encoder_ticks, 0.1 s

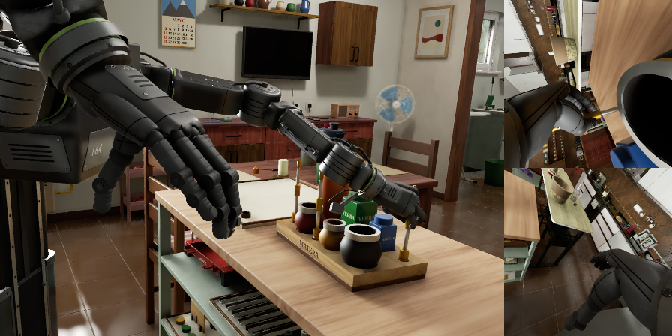R joints 71 115 -56 133 87 -64 36, 353 -425 313, 2 1 -100, 98 -18 2, 81, tips 13 -17 100, 18 95 101, 3 95 102, -10 96 99, -24 93 82. L joints 82 29 -105 80 21 -55 29, 693 175 128, 47 62 -63, -79 61 1, 7, tips 11 -28 104, 21 -48 106, 4 -48 105, -9 -36 48, -18 -35 43. Torso joints 796. Base. Camera 458 -749 426, -11 97 -21, 99 12 4
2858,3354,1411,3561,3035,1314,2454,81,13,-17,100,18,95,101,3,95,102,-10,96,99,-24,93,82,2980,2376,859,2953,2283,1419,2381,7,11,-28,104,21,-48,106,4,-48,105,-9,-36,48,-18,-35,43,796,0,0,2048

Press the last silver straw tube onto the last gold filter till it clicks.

2856,3349,1414,3559,3033,1311,2456,81,13,-17,99,18,95,100,3,96,102,-10,95,99,-24,93,82,2973,2372,855,2940,2283,1427,2379,0,18,-64,83,16,-28,96,4,-31,95,-9,-36,47,-18,-35,43,795,0,0,2048
